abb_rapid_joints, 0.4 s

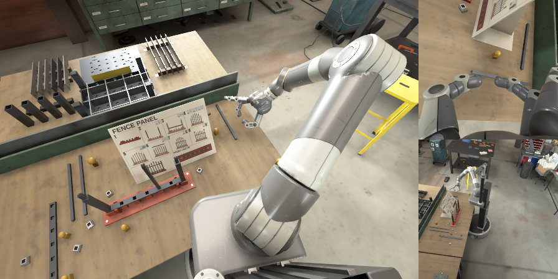R joints 50 52 27 95 -5 66 -81, 562 -116 133, -1 61 -79, 90 35 25, 24, tips 0 -24 157, 30 125 157, 0 23 160, -30 122 159. Torso joints 793. Base. Head -10 58. Camera 8 144 888, 52 -9 -85, -17 -98 0
MoveAbsJ [49.6,52.4,27.5,95.2,-5.2,66.4,-81.1], vmax, fine, tool0;
g_MoveTo 23.7;
Set_thumb [0.0,-24.4,157.4];
Set_index [30.3,124.8,157.0];
Set_middle [0.0,22.6,159.7];
Set_ring [-30.3,122.2,159.3];
Set_torso [792.9];
Set_base [0.0,0.0,0.0];
Set_head [-10.1,58.1];

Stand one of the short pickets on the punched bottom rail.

MoveAbsJ [40.9,54.7,27.5,89.2,-17.4,66.0,-89.7], vmax, fine, tool0;
Set_thumb [0.0,-24.3,157.5];
Set_index [30.3,124.8,157.1];
Set_ring [-30.3,124.7,156.9];
Set_base [0.1,0.0,0.0];
